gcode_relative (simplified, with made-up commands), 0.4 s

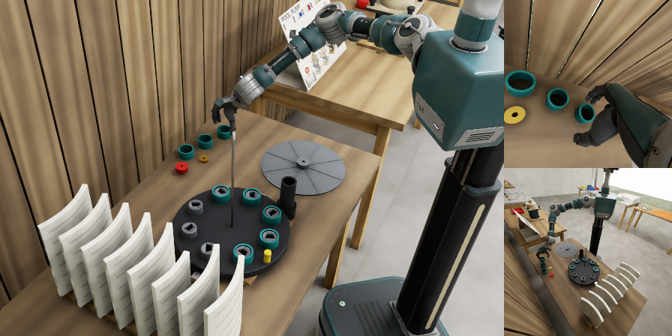R 479 -535 767, 1 0 -100, 41 -91 0, 71, tips 15 3 124, 24 90 125, 7 90 125, -10 40 66, -22 39 59. Base. Camera 754 883 1801, -20 -74 -64, -97 22 4

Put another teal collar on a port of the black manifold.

G91 G1 X-5.9 Y-28.4 Z-15.4 A0.4 B0.1 C-4.6 S71.7
